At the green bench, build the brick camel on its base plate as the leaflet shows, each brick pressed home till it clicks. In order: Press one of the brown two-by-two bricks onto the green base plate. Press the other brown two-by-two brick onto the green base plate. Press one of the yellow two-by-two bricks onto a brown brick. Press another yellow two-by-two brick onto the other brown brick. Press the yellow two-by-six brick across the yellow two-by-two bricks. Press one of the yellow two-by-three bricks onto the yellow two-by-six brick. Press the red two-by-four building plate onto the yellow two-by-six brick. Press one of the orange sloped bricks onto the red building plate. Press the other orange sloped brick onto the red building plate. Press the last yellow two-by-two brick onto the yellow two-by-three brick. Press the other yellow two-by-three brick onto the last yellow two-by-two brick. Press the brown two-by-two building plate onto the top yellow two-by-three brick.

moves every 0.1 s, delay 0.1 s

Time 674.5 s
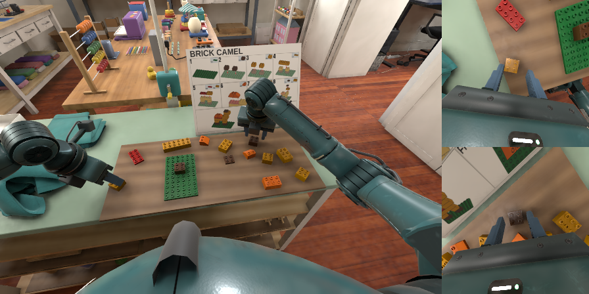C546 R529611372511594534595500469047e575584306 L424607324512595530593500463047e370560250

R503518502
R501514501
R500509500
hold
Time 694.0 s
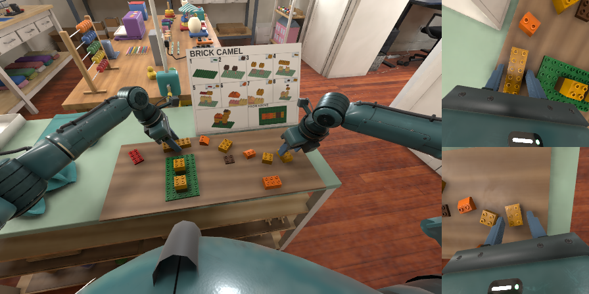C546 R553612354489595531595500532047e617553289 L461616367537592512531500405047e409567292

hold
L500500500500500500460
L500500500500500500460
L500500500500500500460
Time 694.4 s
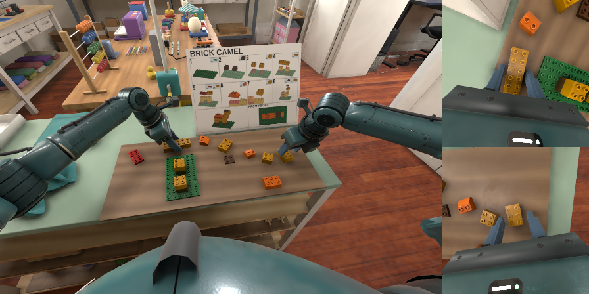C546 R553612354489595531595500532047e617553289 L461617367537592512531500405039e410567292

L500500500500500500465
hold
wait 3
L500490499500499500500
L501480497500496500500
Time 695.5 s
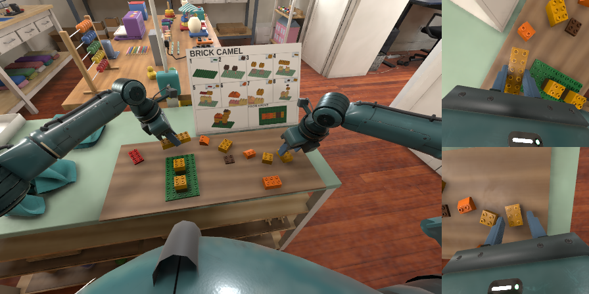C546 R553612354489595531595501532047e617553289 L462606363534592519549500413031e403564289

L508491471499464500500
L508493471499464500500
L507495470500463499500
L507495469500463499500
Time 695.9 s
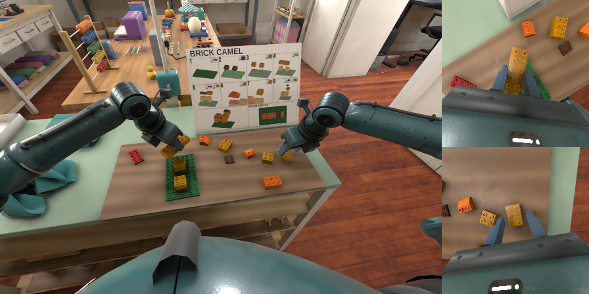C546 R553612354489595531595501532047e617553289 L465602350519592533586500449031e398566285

L507495469499464500500
L507497470499465500500e515506507
L505501475499471500500e514506506
L503503482499479500500
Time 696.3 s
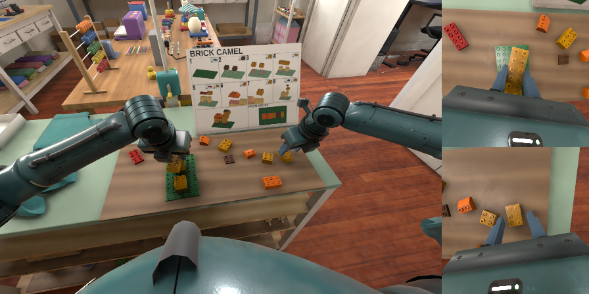C546 R553612354489595531595500532047e617553289 L468600337500592538600500499031e401569286

L502505490499488500500
L501506497
L500506500
L500504500
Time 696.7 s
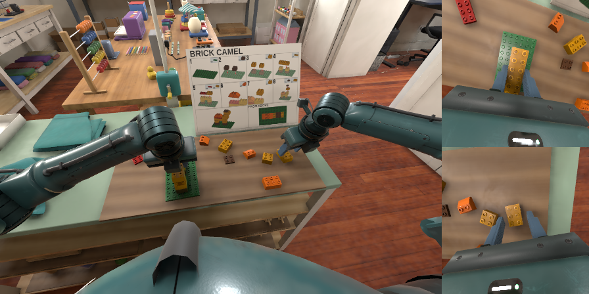C546 R553612354489595531595500532047e617554289 L469602332493593537598500519031e405572287

L500502500
L500501500
hold
hold
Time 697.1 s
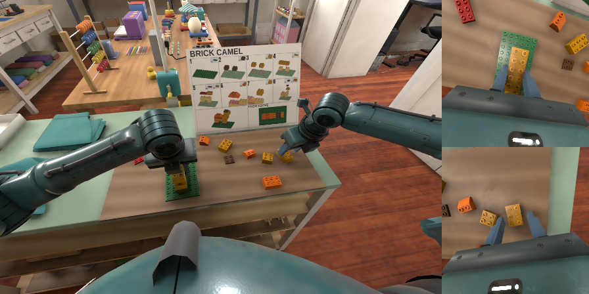C546 R553612354489595531595500532047e617554289 L469603332493593537598500519031e405572287

hold
R499506499501500500500 L500503500501500500500
R498513498 L500505501
R498515498 L500506501
R500513500501500501460 L500505500
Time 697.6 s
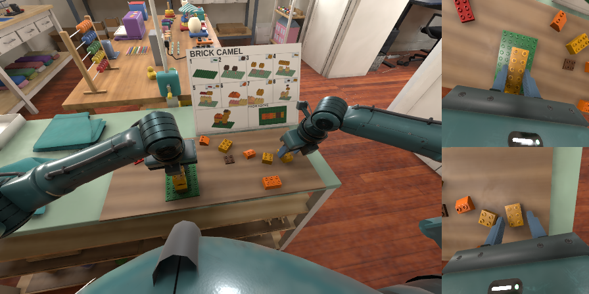C546 R553614353489594531595500532047e617554289 L469604332493592537598500519031e405573286

R500508500500500501460 L499503499
R500503500500500500460 L499503498
R499499501500500500467 L500503498500500500500
L502503498
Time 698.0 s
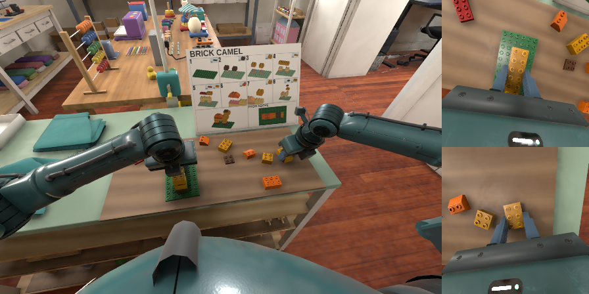C546 R553618353488594532595501532031e617556289 L468605332493592538598500519031e404573286

L502503500
R500500500 L502503501
L501504501
L500507501
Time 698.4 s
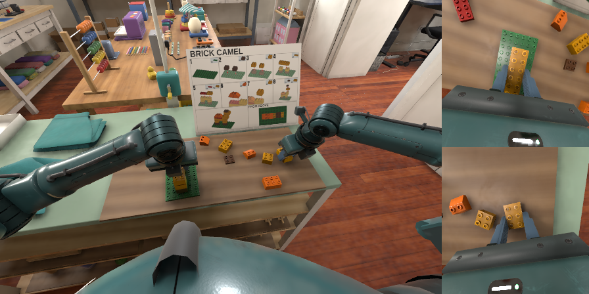C546 R553618353488594532595501532031e617556289 L469605332492592538598500519031e405573286

L500516501
L500525502
L500524502
L500517501
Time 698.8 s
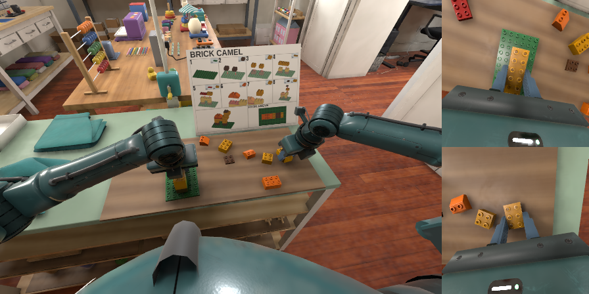C546 R553618353488594532595501532031e617556289 L469608333493592539598500519031e404575286

R500501501 L500504500
L500494498
L500492498
L501493499
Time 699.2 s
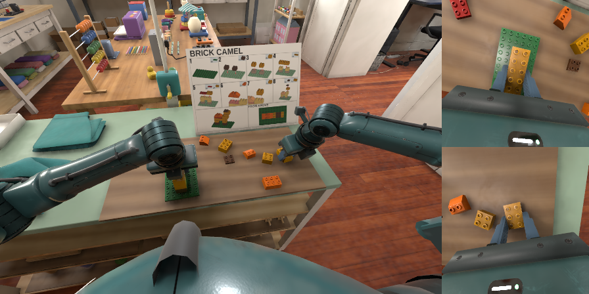C546 R553618353488594532595501532031e617556289 L469608332493592538598500519031e404575285

hold
hold
hold
L500503501
L500506501
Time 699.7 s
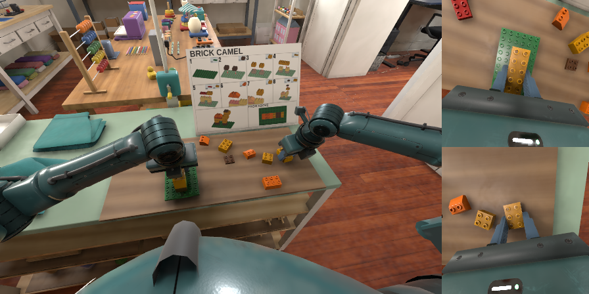C546 R553618353488594532595501532031e617556289 L469607332493592538598500519031e405574285

L500506500
L500504499
L500503499
hold
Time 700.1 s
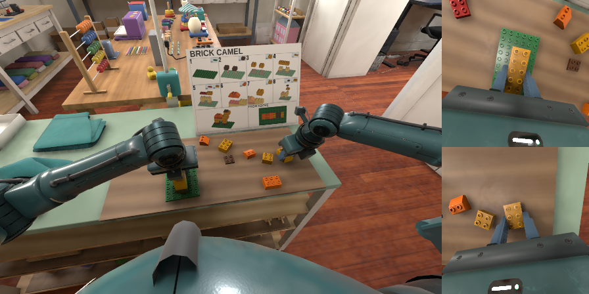C546 R553618353488594532595501532031e617556289 L469609332493592538598500519031e405575285

L500502500
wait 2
R499491500 L500501500499500500516
R494482499 L500499500
R481476497500501500500 L500492500
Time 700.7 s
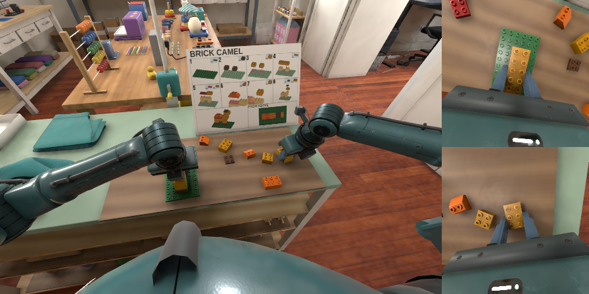C546 R553618353488594532595501532031e617555289 L469609332493592539598500519032e404575285

R466476494e485499521 L499483500e499490506
R454480492500502499500 L494472502499499500500e495481508
R447487491500503499500 L486466505499497500500e489469509
R445491491 L475470509499494500500e479463504
